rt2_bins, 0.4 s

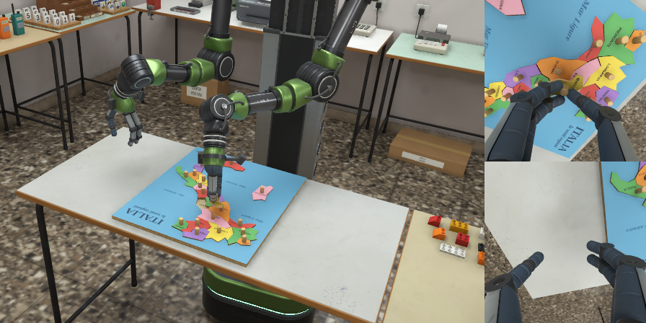R 416 -407 133, 0 0 -100, 27 96 0, 66, tips 0 -42 146, 12 40 147, -12 41 147. L 526 -62 80, -4 2 -100, 95 30 -4, 3, tips 0 11 145, 12 -12 147, -12 -7 146. Base. Camera 1589 337 828, -83 -25 -49, -33 94 6

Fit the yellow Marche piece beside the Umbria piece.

0 128 128 128 128 128 128 122 128 128 128 128 128 128 128 128 128 111 100 124 129 131 116 255 128 128 128 128 128 128 128 128 128 128 128 128
